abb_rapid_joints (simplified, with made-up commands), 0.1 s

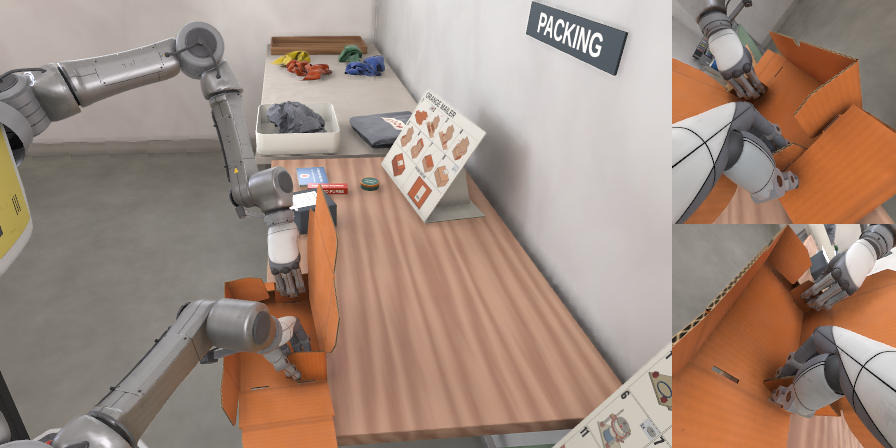R joints 41 46 -56 111 49 -51 -23, 627 -112 24, 39 -8 -92, 13 99 -3, 0, tips 17 43 134, 24 55 135, 6 55 133, -11 55 130. L joints 97 47 -135 105 42 3 27, 617 119 40, 21 8 -97, -2 100 8, 13, tips 15 -31 134, 25 -60 134, 6 -59 133, -11 -59 131. Torso joints 717. Base. Camera 636 -819 756, 8 86 -51, 100 -8 1
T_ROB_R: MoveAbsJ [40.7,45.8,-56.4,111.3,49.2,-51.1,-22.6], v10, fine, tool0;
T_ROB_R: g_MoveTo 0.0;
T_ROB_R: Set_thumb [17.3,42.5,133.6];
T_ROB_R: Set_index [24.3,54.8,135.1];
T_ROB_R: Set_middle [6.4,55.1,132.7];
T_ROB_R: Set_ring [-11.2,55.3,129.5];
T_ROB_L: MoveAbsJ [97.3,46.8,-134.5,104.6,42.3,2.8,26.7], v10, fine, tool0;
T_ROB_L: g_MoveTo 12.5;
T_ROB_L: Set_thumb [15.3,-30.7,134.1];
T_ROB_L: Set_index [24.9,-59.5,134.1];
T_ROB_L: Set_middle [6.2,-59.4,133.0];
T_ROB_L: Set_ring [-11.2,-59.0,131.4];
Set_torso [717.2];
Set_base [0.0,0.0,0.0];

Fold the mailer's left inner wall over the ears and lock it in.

T_ROB_R: MoveAbsJ [39.6,45.0,-57.6,109.2,49.5,-50.1,-23.7], v200, fine, tool0;
T_ROB_R: g_MoveTo 0.1;
T_ROB_R: Set_thumb [23.3,85.3,109.5];
T_ROB_R: Set_index [18.7,31.0,122.3];
T_ROB_R: Set_middle [5.7,46.3,128.5];
T_ROB_R: Set_ring [-11.1,52.9,128.5];
T_ROB_L: MoveAbsJ [98.7,47.6,-135.0,105.4,42.6,4.6,27.0], v60, fine, tool0;
T_ROB_L: g_MoveTo 0.5;
T_ROB_L: Set_thumb [16.3,-44.9,131.5];
T_ROB_L: Set_index [24.2,-60.5,134.1];
T_ROB_L: Set_middle [6.2,-63.8,134.4];
T_ROB_L: Set_ring [-11.1,-65.1,131.4];
Set_torso [715.6];
